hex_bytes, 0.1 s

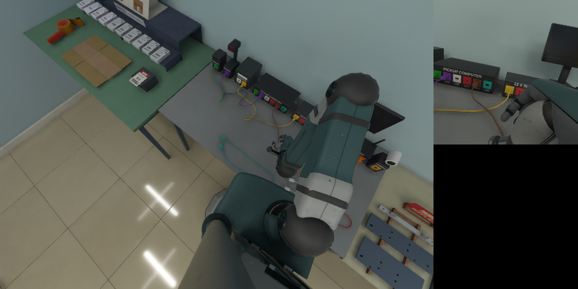R 320 808 339, -21 82 53, 77 -19 60, 15, tips 15 25 124, 16 68 125, 7 44 74. Base. Head 31 69. Camera 903, 0 93 36, 100 0 0

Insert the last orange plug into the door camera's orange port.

7AF81B7E07E382E86DD71800800800800800800800800800800800800800800
